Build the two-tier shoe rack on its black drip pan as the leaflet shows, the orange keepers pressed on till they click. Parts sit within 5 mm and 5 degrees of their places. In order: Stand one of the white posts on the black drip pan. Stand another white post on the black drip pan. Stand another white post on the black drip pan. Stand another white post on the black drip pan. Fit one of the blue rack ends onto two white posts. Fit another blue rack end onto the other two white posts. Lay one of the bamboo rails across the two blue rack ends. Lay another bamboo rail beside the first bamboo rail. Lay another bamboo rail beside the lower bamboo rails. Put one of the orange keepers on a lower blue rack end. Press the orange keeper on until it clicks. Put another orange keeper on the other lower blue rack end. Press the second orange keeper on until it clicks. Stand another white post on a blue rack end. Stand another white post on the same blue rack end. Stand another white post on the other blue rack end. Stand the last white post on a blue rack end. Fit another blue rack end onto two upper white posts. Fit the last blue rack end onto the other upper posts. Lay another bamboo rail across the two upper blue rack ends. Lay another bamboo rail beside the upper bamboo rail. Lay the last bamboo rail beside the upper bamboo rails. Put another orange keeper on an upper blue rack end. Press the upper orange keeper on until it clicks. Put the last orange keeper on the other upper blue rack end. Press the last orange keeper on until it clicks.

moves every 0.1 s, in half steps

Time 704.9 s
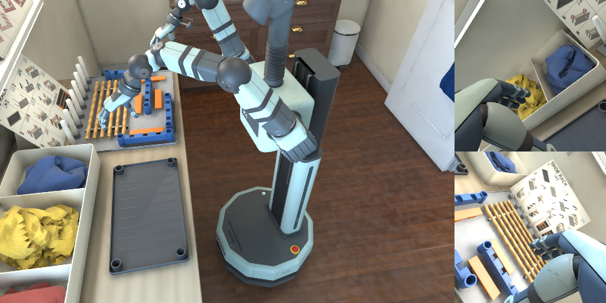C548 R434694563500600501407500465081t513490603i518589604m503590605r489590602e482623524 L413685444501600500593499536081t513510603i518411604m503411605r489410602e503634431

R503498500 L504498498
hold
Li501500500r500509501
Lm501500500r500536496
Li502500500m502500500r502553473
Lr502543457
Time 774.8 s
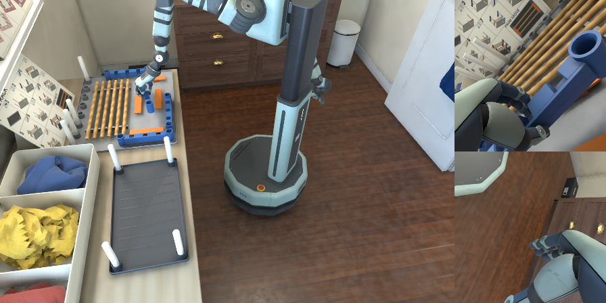C548 R626830647542584534414525545081t513490603i518589604m503590605r489590602e591727636 L406744552502600500593498536018t512476604i520445605m505445605r492465547e444627567

L513468412499462502500
L513468412500462500500
L515468413500462500500
L515468413500462500500
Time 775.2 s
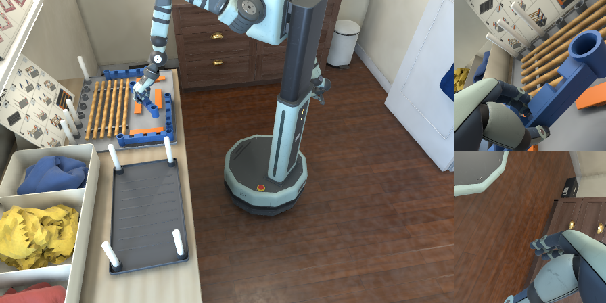C548 R626830647542584534414525545081t513490603i518589604m503590605r489590602e591727636 L408737532501600501578499563018t512476604i520445605m505445605r492464547e446622559

L513468412500462500500
L513468412499462502500
L515468413499462502500
L515468413500462500500
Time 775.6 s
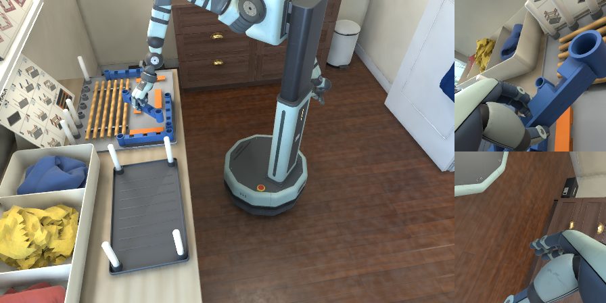C548 R626830647542584534414525545081t513490603i518589604m503590605r489590602e591727636 L411731513500600500558499581018t512476604i520445605m505445605r492464547e448618551

L513468412500462500500
L512468414500462500500
L513468415500462500500
L515468413499462502500
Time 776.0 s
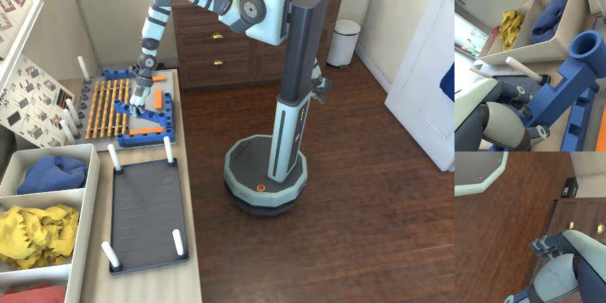C548 R626830647542584534414525545081t513490603i518589604m503590605r489590602e591727636 L413724495500600501534499594018t512476604i520445605m505445605r492464547e450616543

L515468413497462500500
L515468413500462500500
L513468415500464500500
L515468413500462500500
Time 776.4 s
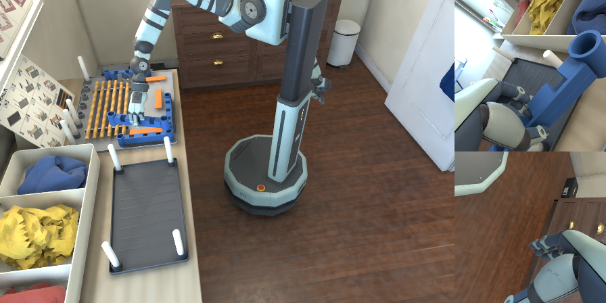C548 R626830647542584534414525545081t513490603i518589604m503590605r489590602e591727636 L416718477500600501507499600018t512476604i520445605m505445605r492464547e452617536

L515472416500464500500
L514480421499466502500
L511488434499470502500
L508496450500478500500
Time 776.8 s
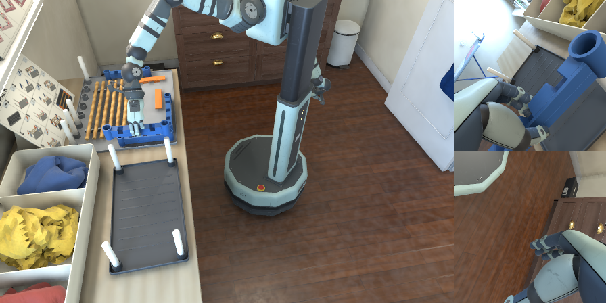C548 R626830647542584534414525545081t513490603i518589604m503590605r489590602e591727636 L418715463500600500486500599018t512476604i520445605m505445605r492464547e452621529

L506500471500486500500
L505500488
hold
hold
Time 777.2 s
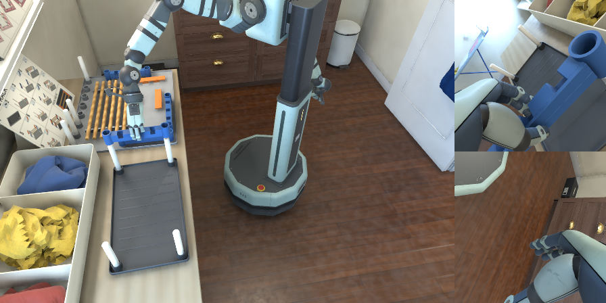C548 R626830647542584534414525545081t513490603i518589604m503590605r489590602e591727636 L419716459500600500480500598018t512476604i520445605m505445605r492464547e452624527

hold
hold
L499498502
hold
hold
